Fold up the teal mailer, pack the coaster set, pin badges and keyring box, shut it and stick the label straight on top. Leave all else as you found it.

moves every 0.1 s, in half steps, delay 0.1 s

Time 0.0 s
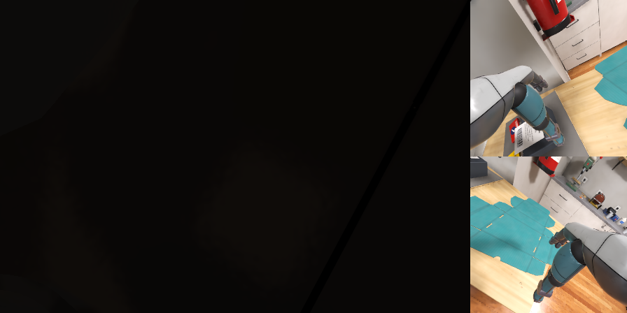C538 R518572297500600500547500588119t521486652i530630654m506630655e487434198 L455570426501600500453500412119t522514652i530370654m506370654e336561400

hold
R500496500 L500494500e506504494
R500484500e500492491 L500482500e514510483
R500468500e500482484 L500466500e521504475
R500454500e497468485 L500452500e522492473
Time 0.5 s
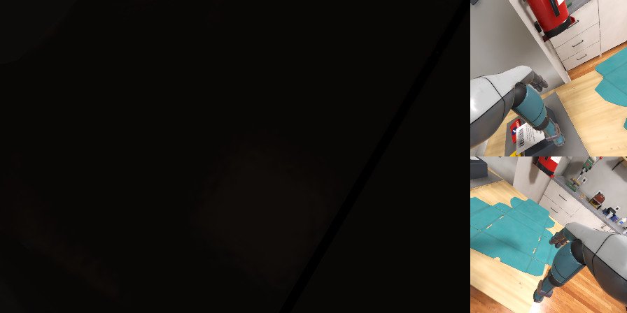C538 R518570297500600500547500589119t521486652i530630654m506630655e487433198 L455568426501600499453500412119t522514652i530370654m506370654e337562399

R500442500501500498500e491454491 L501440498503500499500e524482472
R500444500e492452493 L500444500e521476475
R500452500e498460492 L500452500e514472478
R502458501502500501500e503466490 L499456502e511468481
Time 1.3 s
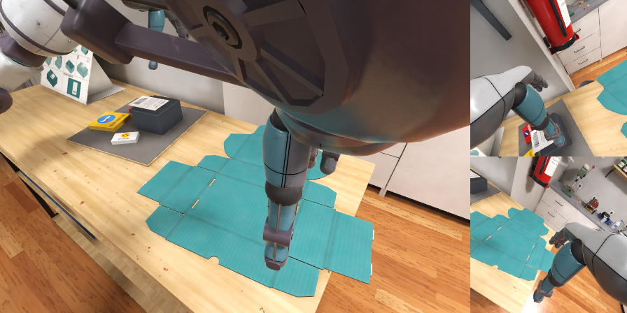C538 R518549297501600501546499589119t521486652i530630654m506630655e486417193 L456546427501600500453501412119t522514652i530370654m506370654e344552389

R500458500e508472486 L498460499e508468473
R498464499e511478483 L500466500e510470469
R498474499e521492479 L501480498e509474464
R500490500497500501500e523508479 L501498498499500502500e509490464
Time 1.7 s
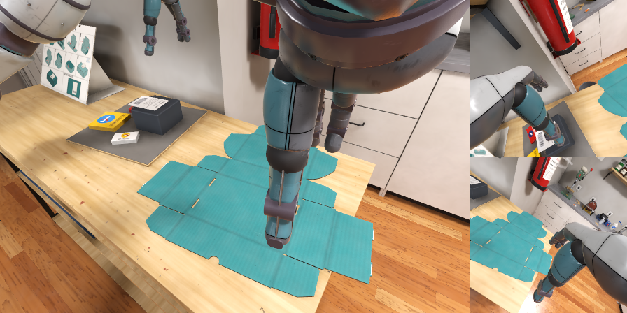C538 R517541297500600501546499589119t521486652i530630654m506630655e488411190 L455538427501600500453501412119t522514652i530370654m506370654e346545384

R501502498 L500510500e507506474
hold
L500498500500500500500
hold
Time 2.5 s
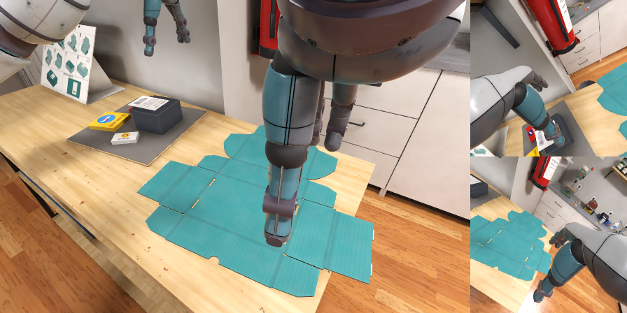C538 R517540297500600500546500589119t521486652i530630654m506630655e491413187 L455539426501600499453500412119t522514652i530370654m506370654e348544378

B499489500
R503500499 B499484500
B499480500
B499477500
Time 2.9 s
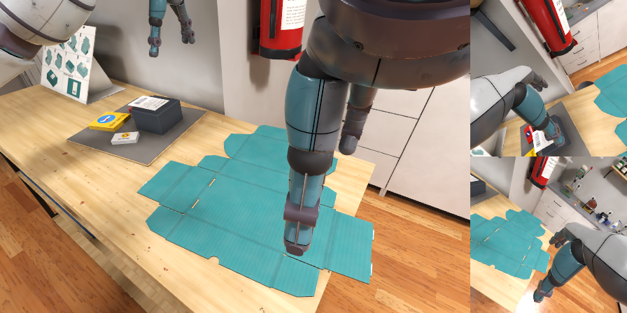C538 R522540294500600500546500589119t521486652i530630654m506630655e495413185 L460539424501600499453500412119t522514652i530370654m506370654e351544376

B499474500
B499471500
B498468500
B498466500
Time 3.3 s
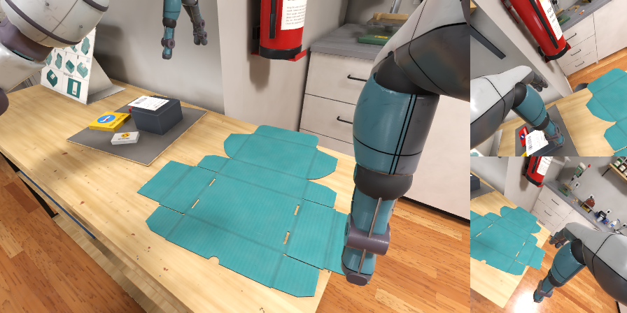C538 R532540289500600500546500589119t521486652i530630654m506630655e504413179 L470539418501600499453500412119t522514652i530370654m506370654e361544371

B498464501
B498462501
B498461500
B498460500
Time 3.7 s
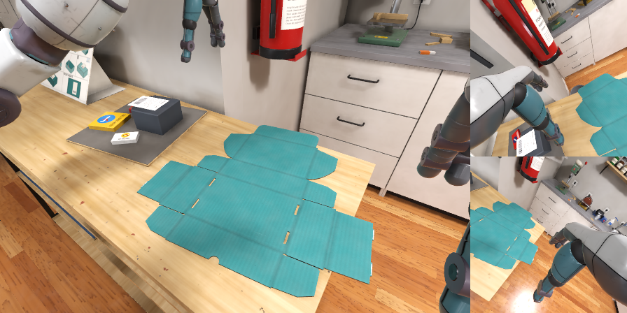C538 R545540281500600500546500589119t521486652i530630654m506630655e517413172 L483539410501600499453500412119t522514652i530370654m506370654e373544363

B498460500
B498460500
B498460500
B498461500
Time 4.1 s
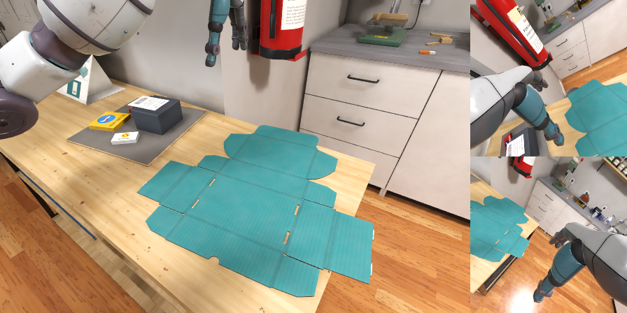C538 R560540272500600500546500589119t521486652i530630654m506630655e532413163 L497539401501600499453500412119t522514652i530370654m506370654e388544355

B498463500
B499465500
B499467501
B499469501
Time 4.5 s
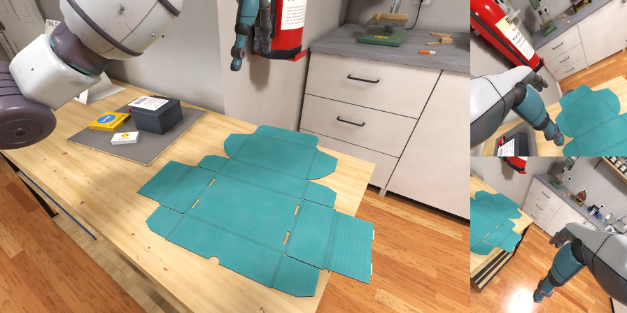C538 R573540264500600500546500589119t521486652i530630654m506630655e545413155 L511539394501600500453500412119t522514652i530370654m506370654e401544347

B498472500
B498475500
B499479500
B499482500
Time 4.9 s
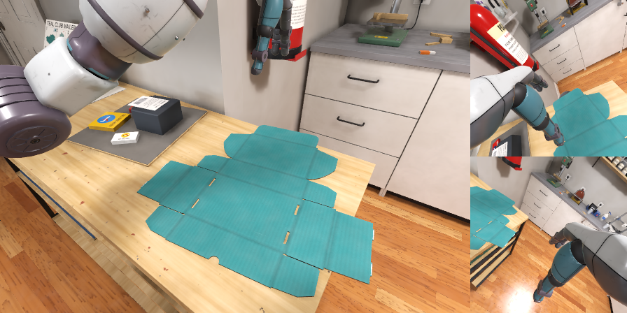C538 R583541259500600500546500589119t521486652i530630654m506630655e556412149 L520539388500600500454500411119t522514652i530370654m506370654e412544341

B499486500
B500490500
B500494500
hold
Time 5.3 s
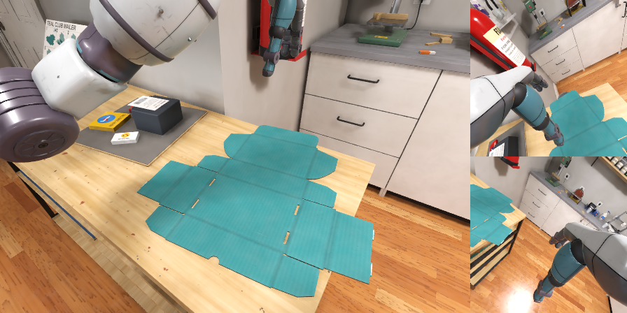C538 R588540256500600500546500589119t521486652i530630654m506630655e561413146 L525539385500600500454500411119t522514652i530370654m506370654e417544337

hold
hold
hold
hold
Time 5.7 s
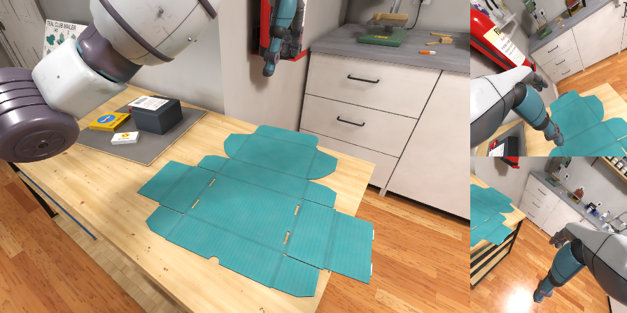C538 R587540256500600500546500589119t521486652i530630654m506630655e562412146 L525539385501600499454500411119t522514652i530370654m506370654e417544337

hold
E504500
E523498
E554495
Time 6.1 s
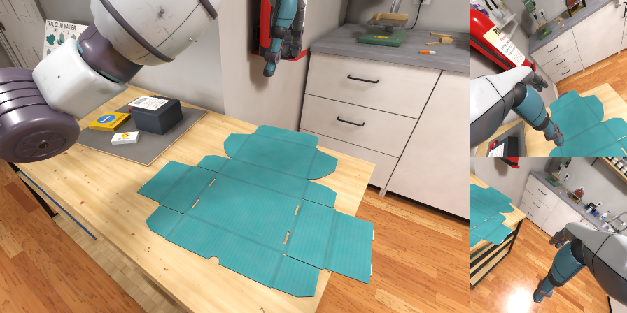C538 R588540256500600500546500589119t521486652i530630654m506630655e562413146 L525539385501600499454500411119t522514652i530370654m506370654e417544337

E590492
E616490
E628489
E621490
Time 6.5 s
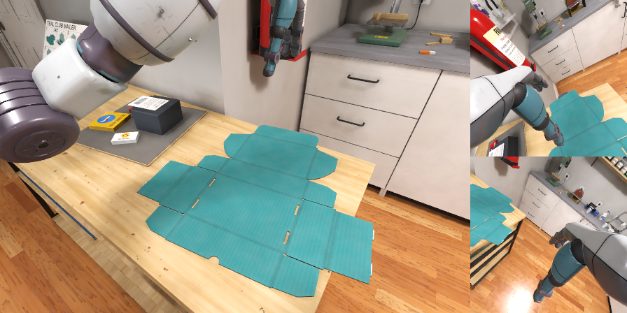C538 R588540256500600500546500589119t521486652i530630654m506630655e562412146 L525539385501600499454500411119t522514652i530370654m506370654e417544337

E597492
E561495
hold
hold
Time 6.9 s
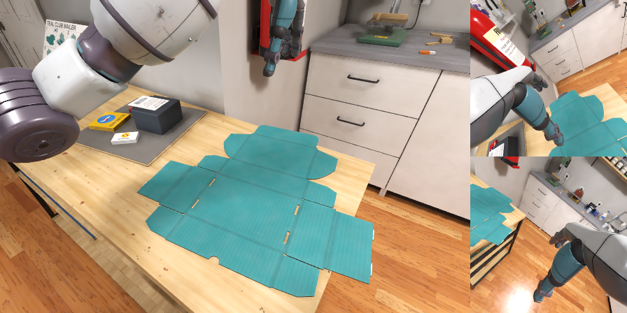C538 R588540256500600500546500589119t521486652i530630654m506630655e562412146 L525539385501600499454500411119t522514652i530370654m506370654e417544337

hold
hold
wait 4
R499502502500498500500
R496506507
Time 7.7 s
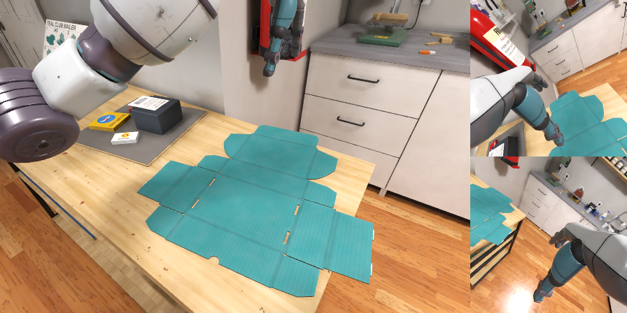C538 R588540256500600500546500589119t521486652i530630654m506630655e562412146 L525539385501600499454500411119t522514652i530370654m506370654e417544337

R495510512500496500500e513524496
R494512514500494500500e517532495
R493514519499492498500e522536496
R490516522499492498500e524540497
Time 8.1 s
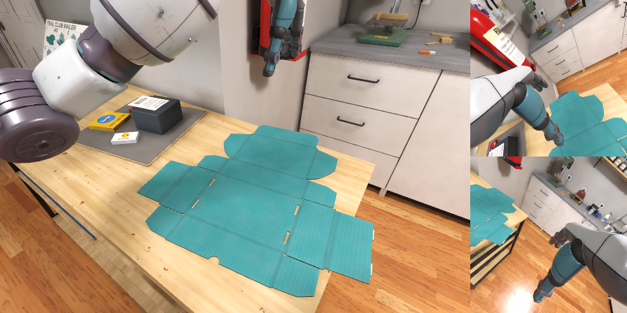C538 R587542258500600500544500590119t521486652i530630654m506630655e564416146 L525539385501600499454500411119t522514652i530370654m506370654e417544337

R486520525499492498500e528548496
R485520527499490498500e528554496
R483520530499488498500e530560496
R482522532500486500500e530568498
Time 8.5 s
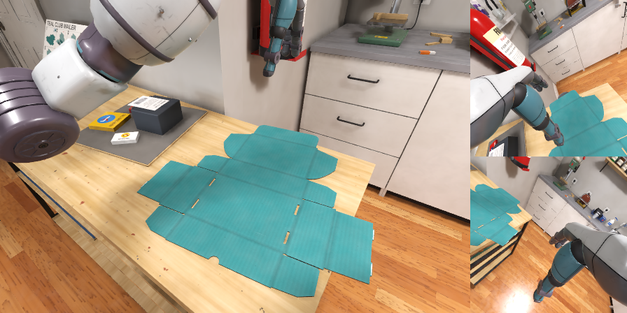C538 R584546263502600499538500593119t521486652i530630654m506630655e570426145 L525539385501600500454500411119t522514652i530370654m506370654e417544337

R481522535500486500500e530574498
R477524536500486500500e530578504
R473522537499484498500e530582502
R471520537499482498500e528588503
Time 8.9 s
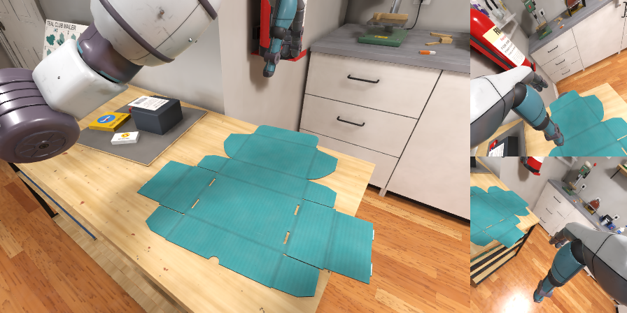C538 R580551270502600499528501596119t521486652i530630654m506630655e576441145 L525539385501600499454500411119t522514652i530370654m506370654e417544337

R469520538500482500500e526592503
R469520538502482501500e521594509
R469516538502482499500
R467516536502482499500
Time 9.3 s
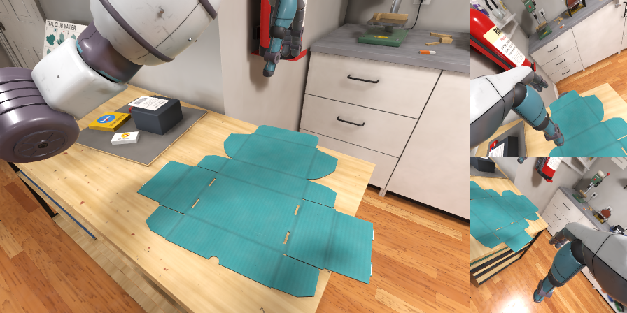C538 R574555278502600499515501599119t521486652i530630654m506630655e581460146 L525539385501600500454500411119t522514652i530370654m506370654e417544337

R467514536502482499500
R466512535502482501500
R466510533501482502500
R467508530502482501500
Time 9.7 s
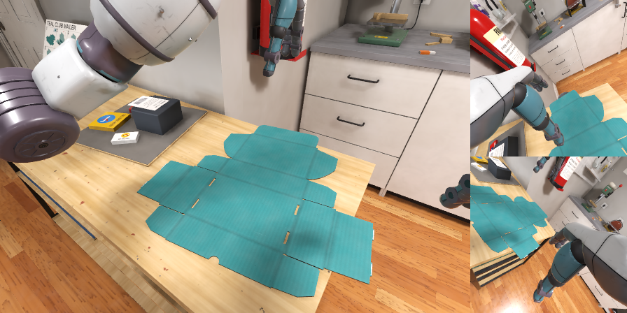C538 R567558286502600500502500600119t521486652i530630654m506630655e584480149 L525539385501600500454500411119t522514652i530370654m506370654e417544337

R466506528502482501500e497590520
R468506526502482501500e493590519
R467506524503482503500e490588522
R471500523505484503500e488574518
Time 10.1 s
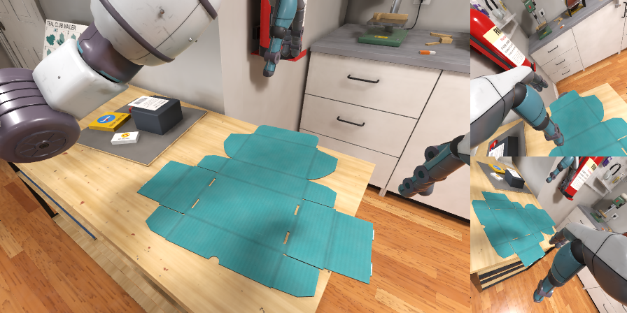C538 R560560292501600502489498599119t521486652i530630654m506630655e583499153 L525539385500600499454500411119t522514652i530370654m506370654e417544337

R474504518504484501500e485574521
R476502517502486501500e487568520
R477502515502486501500e487560520
R479500514502488501500e486552516
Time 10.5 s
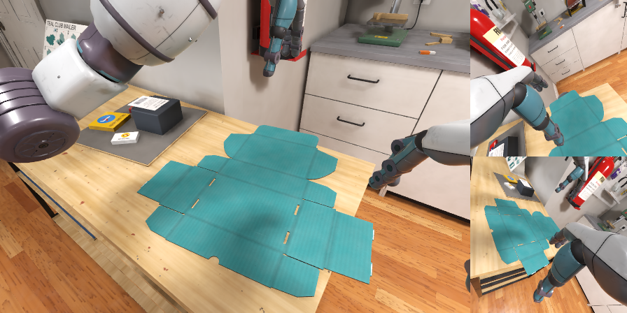C538 R554560296499600505477495597119t521486652i530630654m506630655e581514157 L525539385501600500454500411119t522514652i530370654m506370654e417544337

R482500511502490501500e485546515
R484498511504490501500e487538512
R487502506502492501500e491532511
R491498507502494501500e492524509
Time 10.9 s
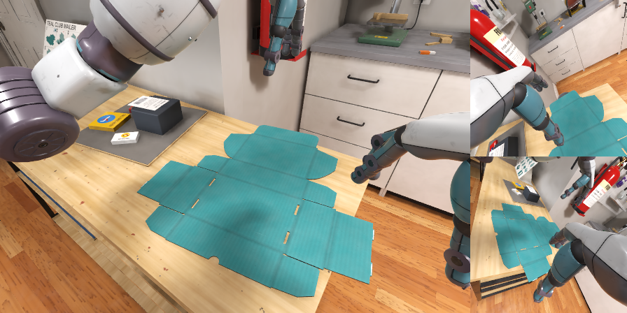C538 R550560299498600507469493595119t521486652i530630654m506630655e578524160 L525539385501600499454500411119t522514652i530370654m506370654e417544337

R493500504e493518506
R497500503500498500500
hold
hold
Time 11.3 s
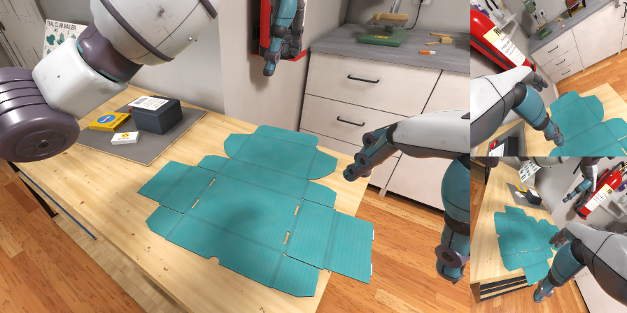C538 R548560300497600508466491594119t521486652i530630654m506630655e577528162 L525539385501600499454500411119t522514652i530370654m506370654e417544337

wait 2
Lm500501500
Li498500500m500518500
Li495500500m501556481
Li493500499m502566457
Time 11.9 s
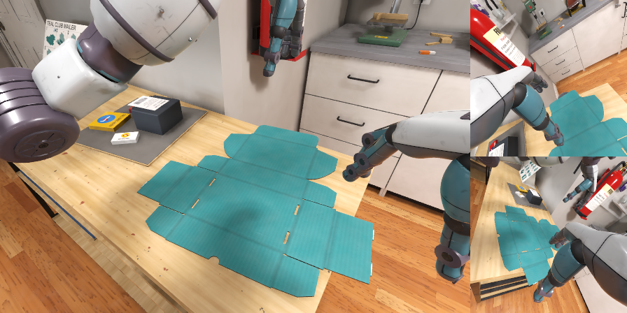C538 R548560300497600508466492594119t521486652i530630654m506630655e577528162 L525539385501600499454500411117t522514652i529370653m506381655e417544337

Li494500499m502551443
Lm502522458
hold
Lm500502494
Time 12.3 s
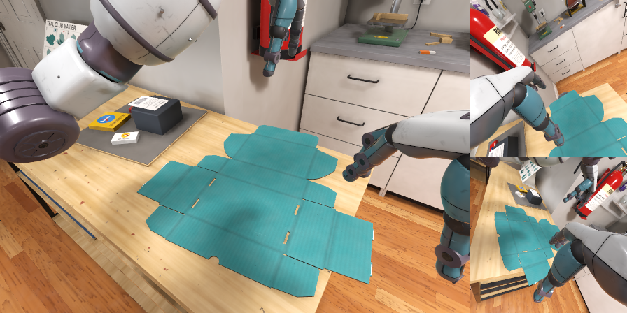C538 R548560300497600508466492594119t521486652i530630654m506630655e577528162 L525539385501600499454500411086t522514652i522371653m508444599e417544337

Lm500500498
hold
Ri499500500m500495500
Ri496500500m500471496
Ri494500499m501438475
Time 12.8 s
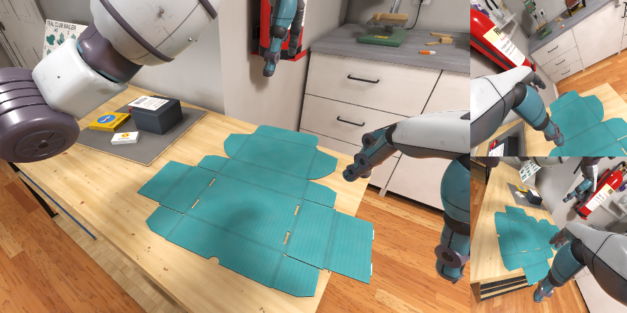C538 R548560300497600508466492594119t521486652i529630654m506627654e577528162 L525539385501600499454500411086t522514652i522371653m508445593e417544337

Ri493500499m502437452
Rm502459448
Rm502484468
Rm501496489
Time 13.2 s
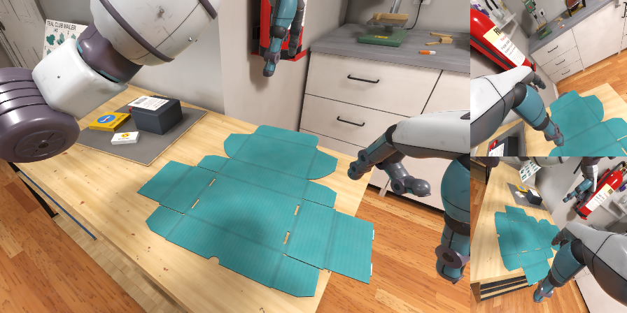C538 R548560300497600508466492594087t521486652i522630653m508557603e577528162 L525539385501600499454500411086t522514652i522371653m508445593e417544337

Rm501498493
hold
Rt500501500i500492502 L498502501t500499500i500509502
R502504508500496500500t500505501i500488502 L481510497500510500500t500495501i500512502e459500516
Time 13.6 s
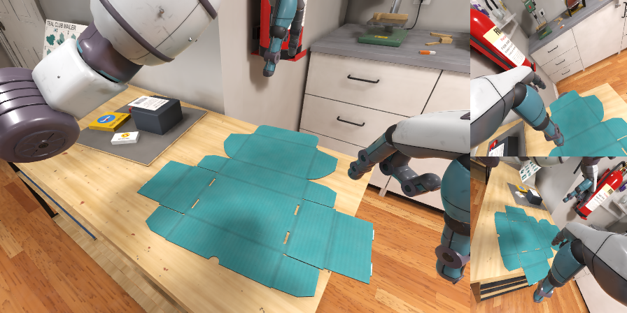C538 R548560300497600508466492594085t521486652i522629653m509555593e577528162 L525539385501600499454500411085t522514652i522371653m508445593e417544337

R505508519500494500500t500508501i500486501 L456524492501522498500t500492501i500514501e419506523
R506514536500490500500t500510501i500488500 L424540488501536496500t500490501i500511500e383530512
R507520548500484500500t500510500i500490500 L402554484501548496500t500490500i500510500e362546496
R510524551502482499500t500510500i500490499 L391560481501552496500t499490500i499510499e358558476
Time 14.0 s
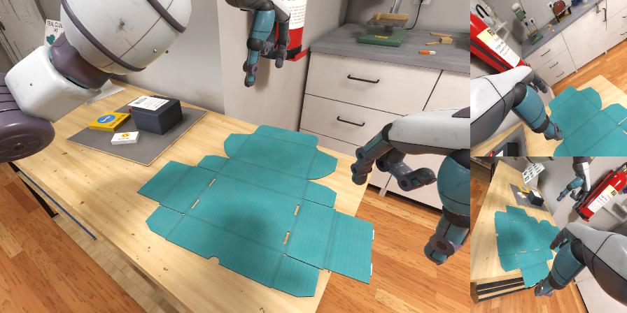C538 R550562305496600508461491592067t522496653i522612654m509554593e576531167 L515545383502600501438502422067t522504653i522388654m508445593e403546340

R513522552502484501500t500510500i500489494 L390560479501554496500t500490500i500511493e360552467
R514524550500484500500t500511500i501489488 L390562477501556496500t500489500i501511488
R512524551500484500500t500510497i502491484 L390560479501556496500t501490497i503510484
R512522551502484499500t501511491i503492487 L389558482500554494500t501489491i503509488
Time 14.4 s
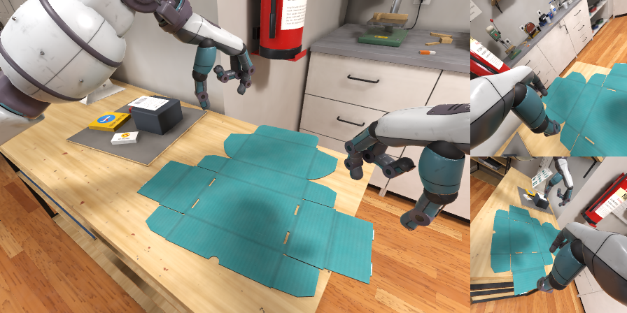C538 R552567316495600508450490586046t522509653i523597645m509554593e575539179 L492557379505600503413506452046t522491653i523403645m508445593e374556335

R510524551502482499500t502511484i502491493 L391560483498554494500t502489483i502509493
R511530553502480499500t502509483i502490498 L405566487498554494500t501491483i501509498
R514538556502476499500t501509489i501494500 L424570497499554496500t501492489
R515556560501470502500t500509495i500495500 L454578513499552496500t500491496i501505500
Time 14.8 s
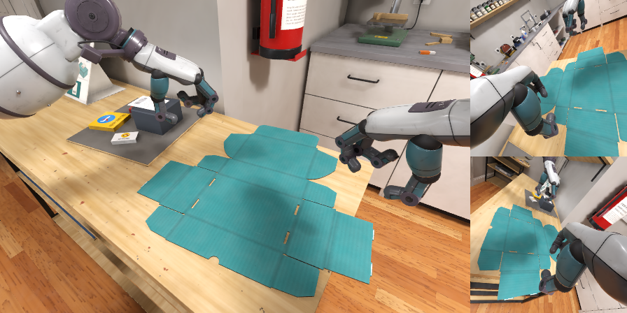C538 R554573327493599509438489578026t524523636i526585635m509554593e573544193 L471570375510600501401510488027t524477636i525415635m508445593e347557328

R515570567503464503500t500510499i500496500 L483584528496552495500t500490499i500503500
R514586571503460503500 L514594542496552495500
R512592571502456501500t500502500 L535594550496548495500t500497500
R509580562502462501500t500501500 L538580545496540495500t500499500i500501500
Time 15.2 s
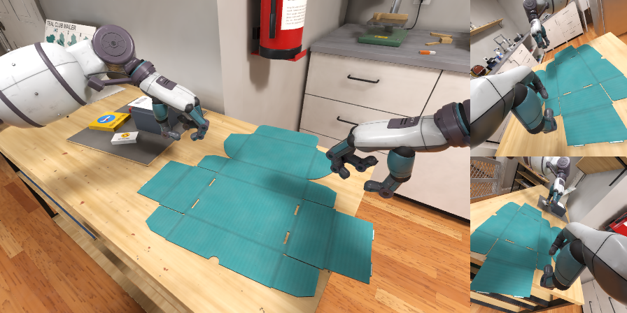C538 R557588340488599508420485558014t524533634i526581636m509554593e568549213 L470588381513599497404513525015t524467634i526418635m508445593e347556329

R507558546502472501500t500502500 L528560534499530496500t500498500
R504530522502484499500t500500499i500499499 L515530517501516498500t500500499i500502499
Rt500502499i500497499m500500498 Lt501497498i501504498m500500498
Ri500501500m499500500 L499498498t500499500i500500499m500501500
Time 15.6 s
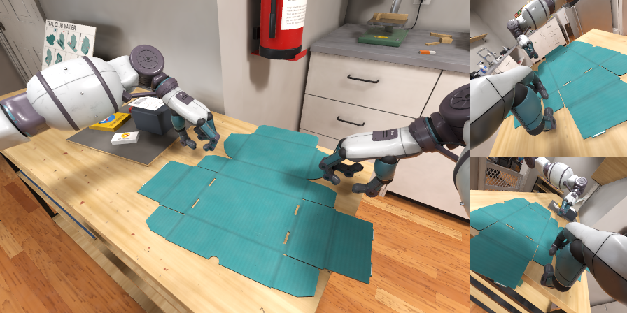C538 R558599349485599507411483542013t524534633i526580635m509554593e562550231 L475599387515599493411517542013t524466633i526420635m508445593e362557333

Ri500501500 Lt500498500i500501500m500500499
R501502502m500500501 L501502502501500502500t500500501i500498501m500500501
R499508504 L501508502i500499501
R495514504 L501512502
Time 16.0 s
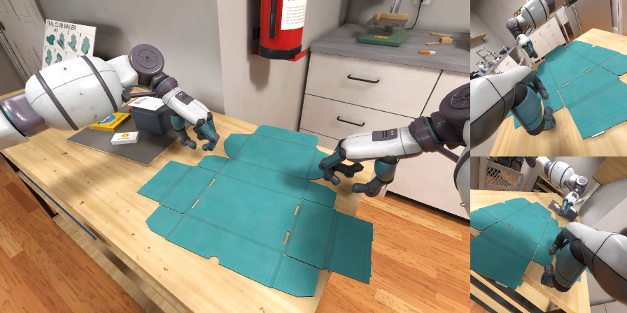C538 R558599348485599507411484542011t524536633i526580635m508554593e562550231 L475599387514599493411516542011t524464633i526420635m508446592e362557333

R493524504499500498500 L499522502
R491530505 L499526504500498500500
R490534507 L500530506
R490532507500498500500 L502528506501498502500
